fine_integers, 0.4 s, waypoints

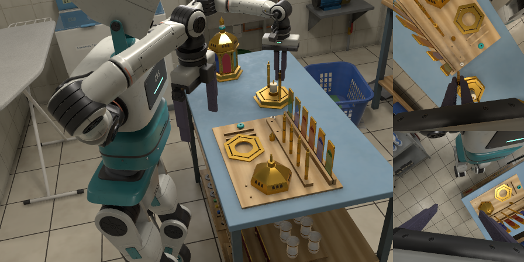R 320 -220 402, 0 0 -100, 32 95 0, 128. L 501 390 193, 0 -1 -100, -99 15 0, 10. Base. Camera 534 -1049 982, -21 79 -58, 98 19 -10
32004,-21976,40218,-5154,-30949,-20,12800,50124,38987,19325,20361,-23789,116,1047,0,0,0

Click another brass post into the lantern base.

32008,-21976,40232,-5154,-30953,-8,12800,50527,53936,20403,20398,-23825,33,39,4,-2,0
